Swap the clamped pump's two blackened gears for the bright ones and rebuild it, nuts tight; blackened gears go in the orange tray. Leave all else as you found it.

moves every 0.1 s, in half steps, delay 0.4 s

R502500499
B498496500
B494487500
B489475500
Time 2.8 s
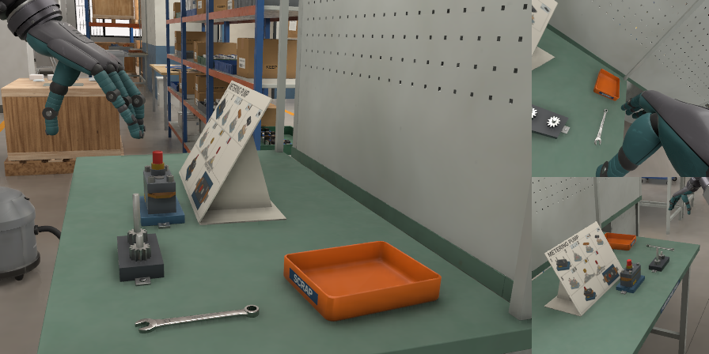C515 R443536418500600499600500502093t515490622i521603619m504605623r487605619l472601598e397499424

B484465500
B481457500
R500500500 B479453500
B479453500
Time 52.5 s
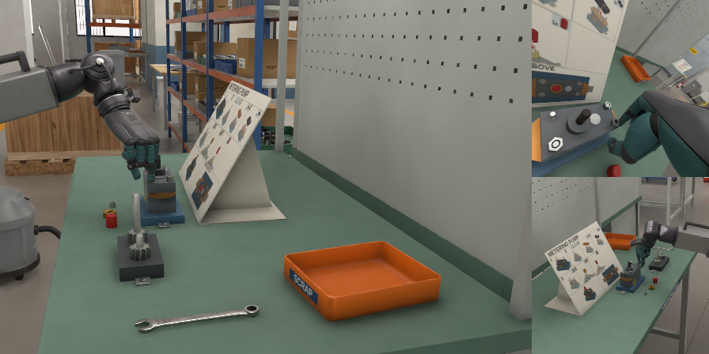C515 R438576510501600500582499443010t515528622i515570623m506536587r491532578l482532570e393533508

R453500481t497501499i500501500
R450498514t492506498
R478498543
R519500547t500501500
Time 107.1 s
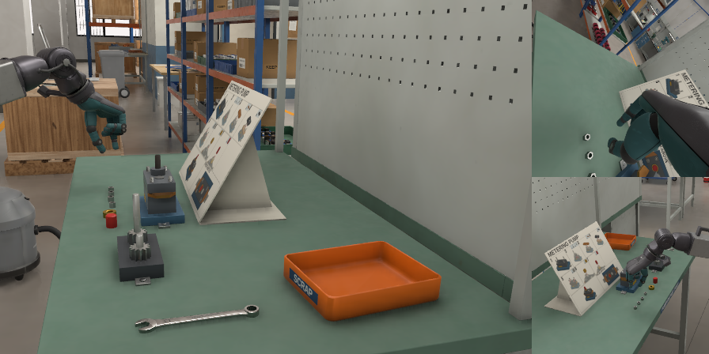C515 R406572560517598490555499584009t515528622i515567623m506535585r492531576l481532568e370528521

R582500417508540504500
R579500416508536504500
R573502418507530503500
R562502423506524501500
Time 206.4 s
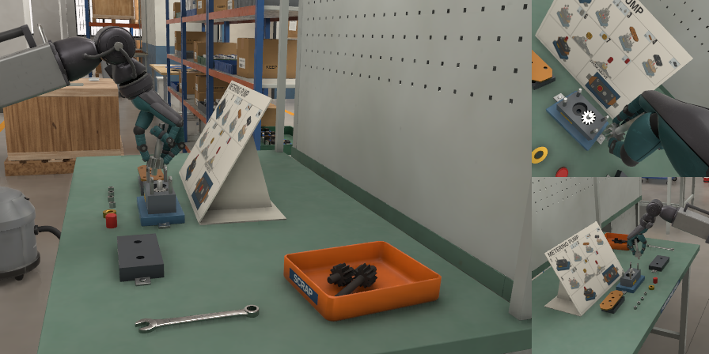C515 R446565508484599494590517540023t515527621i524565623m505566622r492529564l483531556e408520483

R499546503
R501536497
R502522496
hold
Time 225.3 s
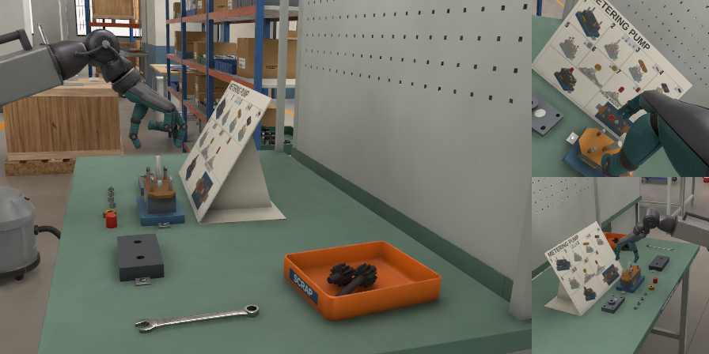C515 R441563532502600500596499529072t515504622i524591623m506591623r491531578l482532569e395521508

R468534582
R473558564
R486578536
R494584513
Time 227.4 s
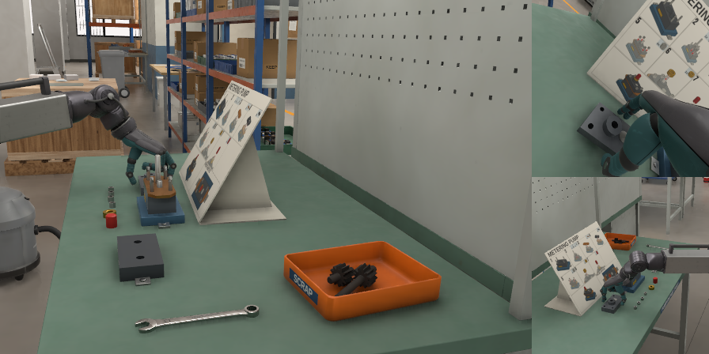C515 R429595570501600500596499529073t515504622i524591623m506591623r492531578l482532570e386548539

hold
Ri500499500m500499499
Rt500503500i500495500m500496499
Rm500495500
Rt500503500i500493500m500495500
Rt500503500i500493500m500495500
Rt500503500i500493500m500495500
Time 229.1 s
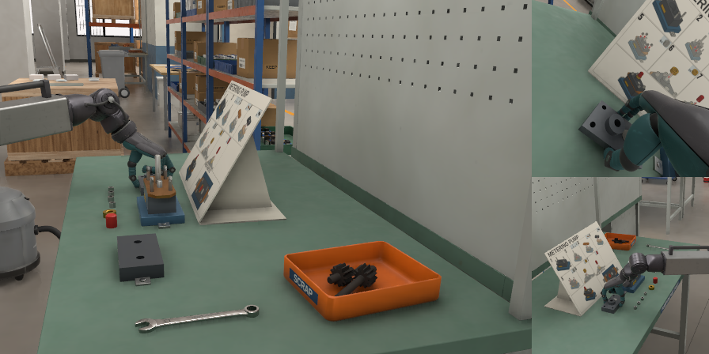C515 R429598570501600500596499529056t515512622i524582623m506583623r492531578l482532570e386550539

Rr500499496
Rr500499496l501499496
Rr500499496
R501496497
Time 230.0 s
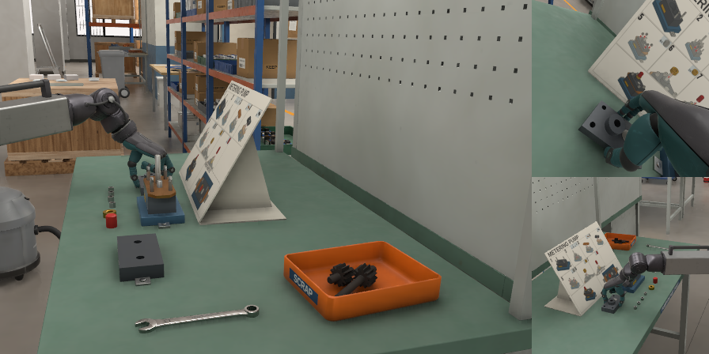C515 R429597570501600500596499529052t515514622i524580623m506580623r492529569l484530560e386550539

R503390493
R509396482
R519404463r500501498l501500500
R527434436
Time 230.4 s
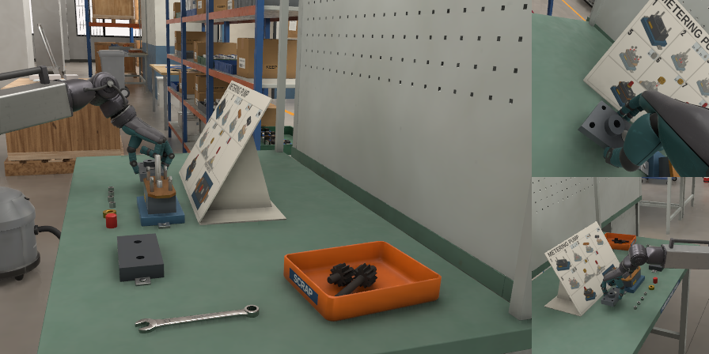C515 R429585570501600500596499529052t515513623i524580623m506580623r492528567l483530558e386539539

R536464416
R538484405
R534492403
R529496404
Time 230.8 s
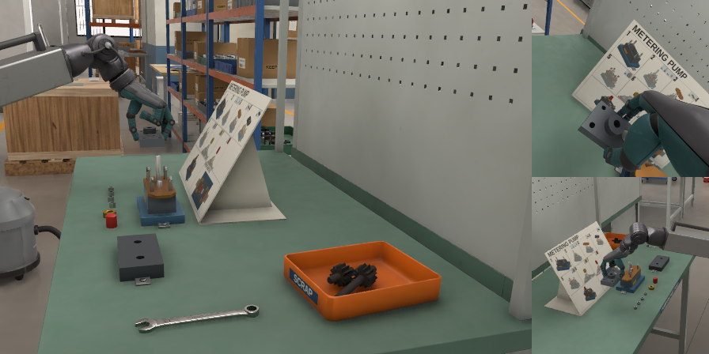C515 R430564566501600500596499529052t515513623i524580623m506580623r492528565l483531557e388521536

R527494403
R525494404
R519498410
R512506432
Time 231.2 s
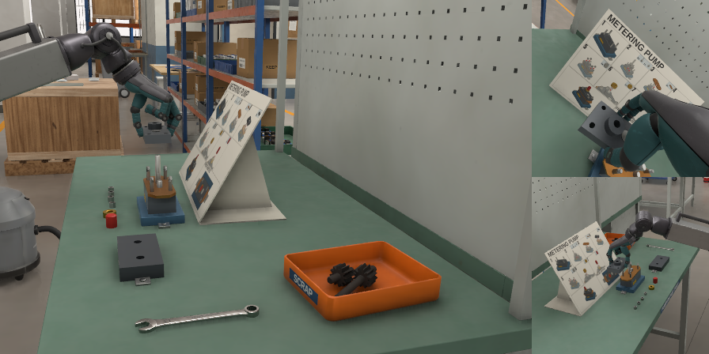C515 R437560550501600500596499529052t515513623i524580623m506580623r492529565l483531557e393519520

R507512457
R504506478
hold
hold
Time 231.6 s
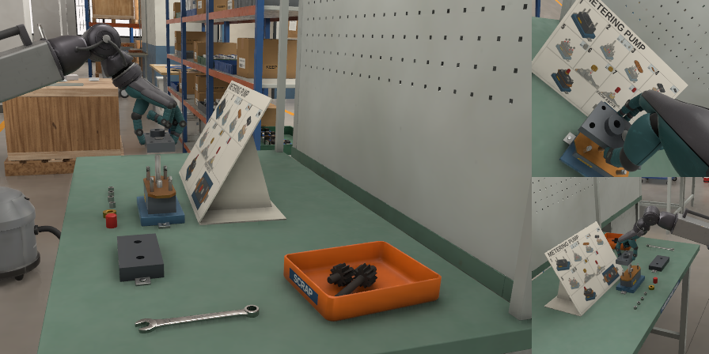C515 R443561528501600500596499529052t515513623i524580623m506580623r492529565l483531557e397520502

R500494500
hold
hold
hold
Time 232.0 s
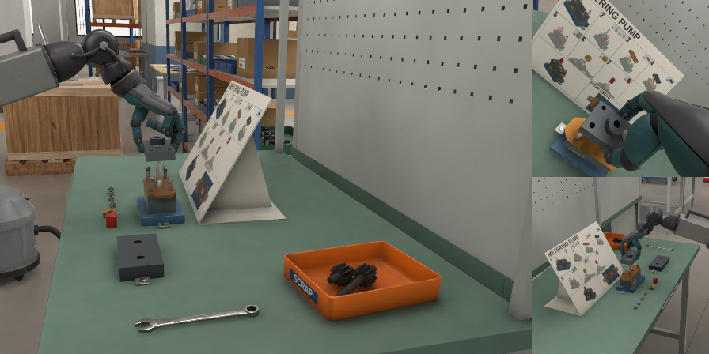C515 R443564522501600500596499529052t515513623i524580623m506580623r492529565l483531557e397522497

hold
hold
R501492497
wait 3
R498496497
R498500497
R499504498
R501506497
R501502497498500501500
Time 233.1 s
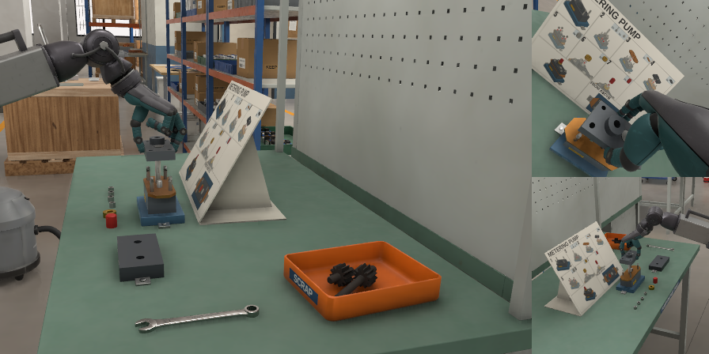C515 R443564522501600500596499529052t515513623i524580623m506580623r492529565l483531557e397522497

hold
hold
hold
R501504497
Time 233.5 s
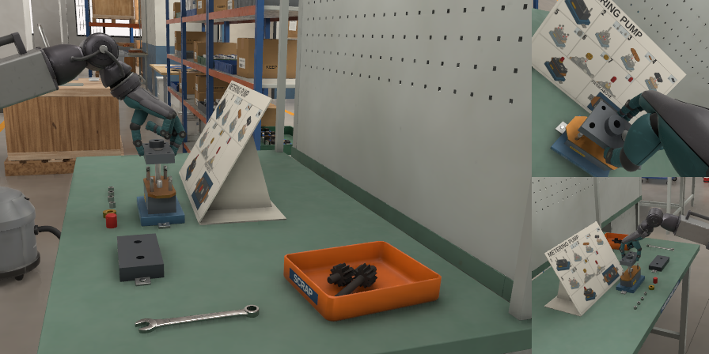C515 R443565522501600500596499529052t515513623i524580623m506580623r492529565l483531557e397523497

R501516497
R501522497
R499518498
R499512498
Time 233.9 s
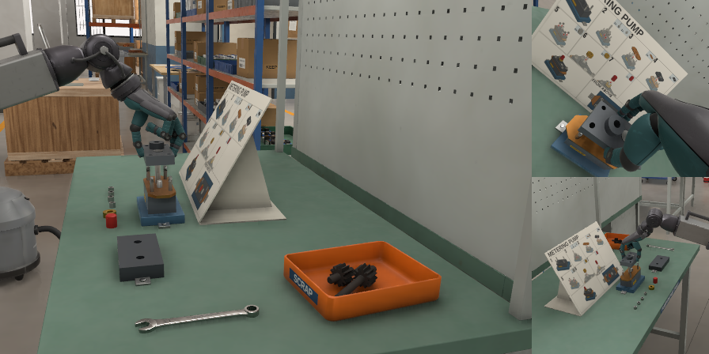C515 R443566522500600499596500529052t515513623i524580623m506580623r492529565l483531557e397524498

R501506497
R501502497
R501502497
R501504497
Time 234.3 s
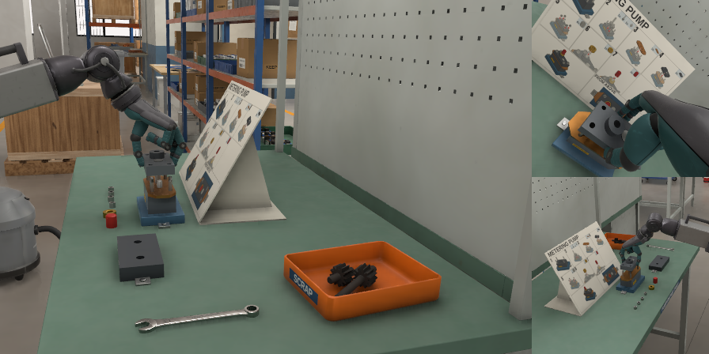C515 R443571522500600499596500529052t515513623i524580623m506580623r492529565l483531557e397528497

R501506497
R499504498
R498502501
R496498498
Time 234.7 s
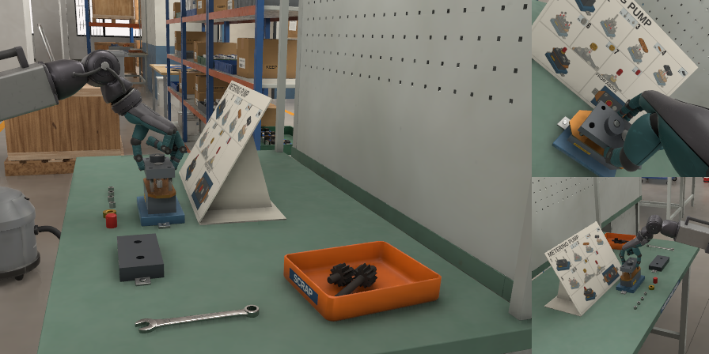C515 R443574522500600499596500529052t515513623i524580623m506580623r492529565l483531557e397530497

R498496494
R500496493
R504496495
R503498498
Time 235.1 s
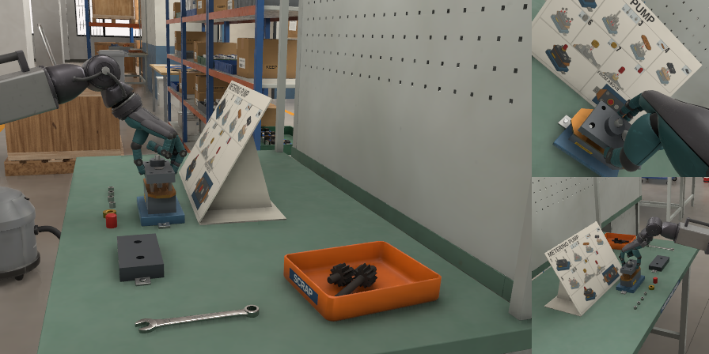C515 R443576522500600499596500529052t515513623i524580623m506580623r492529565l483531557e397532498

R500498500
R497496499
R495494496
R498494494
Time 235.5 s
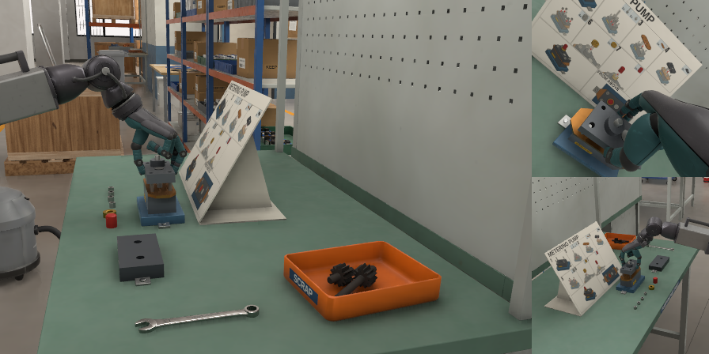C515 R443576522500600499596500529052t515513623i524580623m507580623r492529565l483531557e397532497

R500494493
R501496494
R501496497
hold
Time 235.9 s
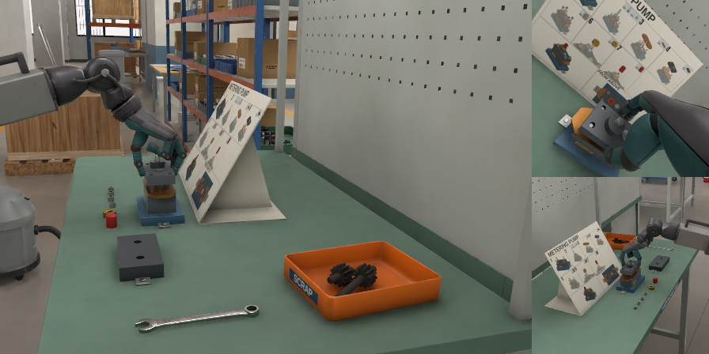C515 R443577522501600499596500529052t515514623i524580623m507580623r492529565l483531557e396533497

hold
R499498498
R499504498
R501508497
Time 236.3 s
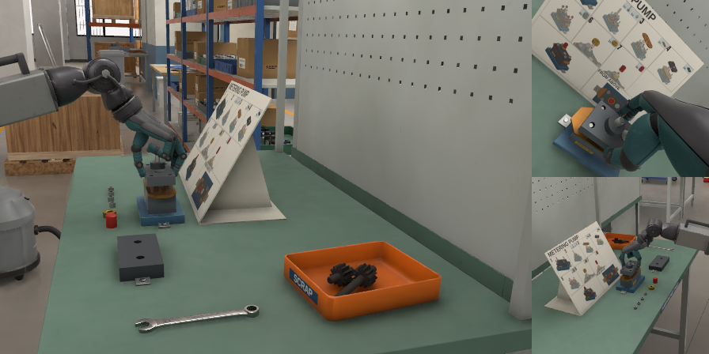C515 R443577522501600499596500529052t515513623i524580623m507580623r492529565l483531557e397533497

R499508496
R499506496
R501504497
R501500497
hold
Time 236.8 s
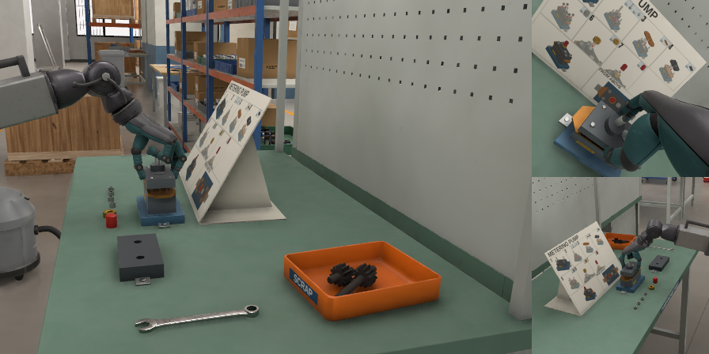C515 R443578522501600499596500529052t515513623i524580623m507580623r492529565l483531557e397534497

hold
R498500497t502522495i498487499m500488498
Rt500501500i500501500m500501500r500500499
R501498497t500499500r500500499
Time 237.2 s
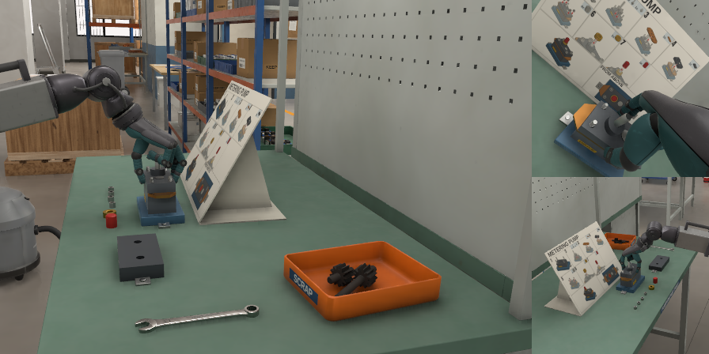C515 R443581522500600499596500529052t515514623i524580623m507580623r492529565l483531557e397536497

R501498497r499500500
Rt500499500i500499500m500500499r499500500
Ri500501500r500500499
Rt500495500i500504500m500504500r500500501l500500501
Rt500494499i499507500m500508500r500500504l500500506
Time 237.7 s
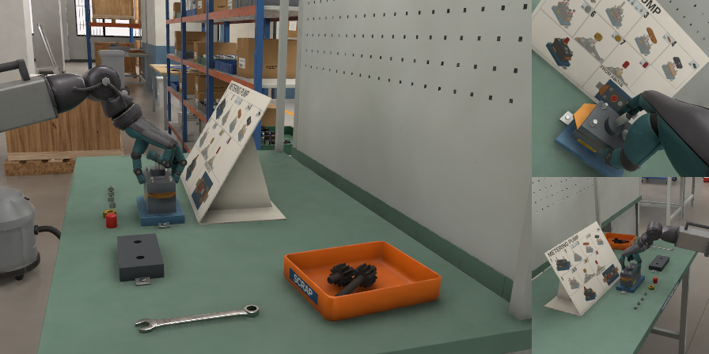C515 R443581522501600499596500529057t515511623i525582623m507583623r492529565l483531557e397536497

Rt500492499i499510499m499511500r499502509l500499507
R502496499t500495500i499506500m499506500l499501509
R502476499t500498500i500501500m500501500r499502506l500501505
R502452499l500501503
R502424499r500501503l500501502
R501412497m500499500l500501502
